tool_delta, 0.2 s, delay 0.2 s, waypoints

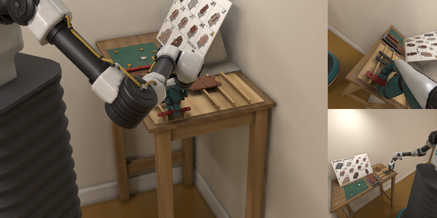R 1 823 1434, 0 100 0, -32 0 95, 21, tips 15 29 124, 23 64 126, 6 64 126, -10 40 66, -21 39 59. Base. Camera 851, -2 50 87, 100 4 0

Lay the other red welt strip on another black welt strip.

R500500501500500500479t500508498i500494499m500494499r500500500l500500500 B500499500
